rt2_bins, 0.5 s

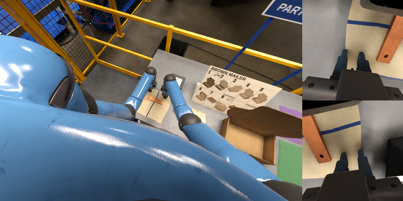R 506 89 17, 0 -1 -100, 100 1 0, 25. L 510 223 18, 0 0 -100, -100 -1 -1, 25. Base. Camera 84 25 868, 36 16 -92, 42 -91 0

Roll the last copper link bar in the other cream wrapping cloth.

0 127 128 123 128 128 128 188 127 128 124 128 128 128 188 128 128 128
